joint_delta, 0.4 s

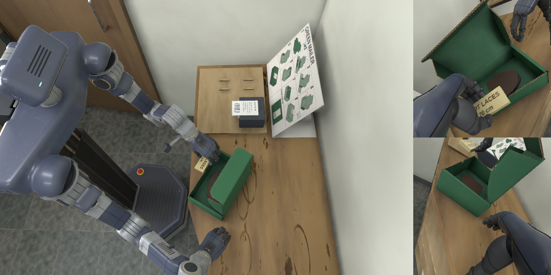R joints 26 35 3 76 40 -108 -79, 501 -293 908, 3 5 -100, 43 90 5, 96, tips 15 -13 123, 21 106 124, 4 107 125, -13 107 121, -28 103 103. L joints -3 27 -29 112 7 -99 12, 445 13 983, 0 0 -100, -91 42 1, 35, tips 15 -23 124, 20 -73 125, 4 -73 125, -12 -73 121, -28 -70 109. Torso joints 623. Base. Camera 584 -415 2022, -12 44 -89, 99 12 -8

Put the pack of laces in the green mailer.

R500500500501500500500499t500500500i500500500m500500500r500500500l500502499 L414570487347482582577486t500485497i500510498m500504499r499502500l500500500 B500500500
